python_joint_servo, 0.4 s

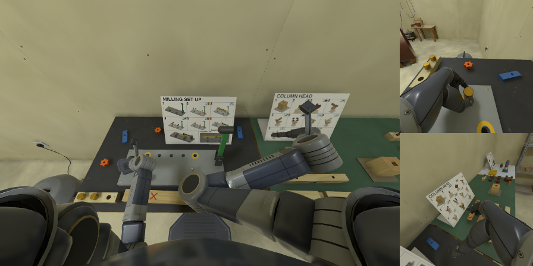R joints -58 53 89 140 -36 -74 22, 400 -340 302, 63 11 -77, 17 -98 0, 96, tips 15 -12 123, 21 106 124, 4 106 125, -13 107 122, -28 104 102. L joints 7 -8 -3 95 -50 -71 128, 410 380 37, 55 21 -81, 33 -94 -2, 11, tips 15 -29 124, 15 -65 125, 7 -45 63, -10 -43 56, -22 -42 51. Torso joints 714. Base. Head 0 54. Camera 105 1 715, 58 0 -81, 0 -100 0
right.servo_j([-1.012, 0.921, 1.555, 2.448, -0.628, -1.295, 0.380])
right.gripper.move(0.096)
right.move_thumb(0.015, -0.012, 0.123)
right.move_index(0.021, 0.106, 0.124)
right.move_middle(0.004, 0.106, 0.125)
right.move_ring(-0.013, 0.107, 0.122)
right.move_little(-0.028, 0.104, 0.102)
left.servo_j([0.119, -0.133, -0.049, 1.650, -0.866, -1.238, 2.227])
left.gripper.move(0.011)
left.move_thumb(0.015, -0.029, 0.124)
left.move_index(0.015, -0.065, 0.125)
left.move_middle(0.007, -0.045, 0.063)
left.move_ring(-0.010, -0.043, 0.056)
left.move_little(-0.022, -0.042, 0.051)
torso.move(0.714)
base.move(0.000, 0.000, 0.000)
head.move(-0.001, 0.950)

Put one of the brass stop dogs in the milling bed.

right.servo_j([-1.011, 0.920, 1.555, 2.448, -0.627, -1.295, 0.379])
left.servo_j([0.119, -0.133, -0.048, 1.591, -0.881, -1.201, 2.275])
left.gripper.move(0.000)
left.move_thumb(0.017, -0.049, 0.117)
left.move_index(0.018, -0.044, 0.117)
left.move_middle(0.007, -0.044, 0.063)
left.move_little(-0.021, -0.041, 0.052)
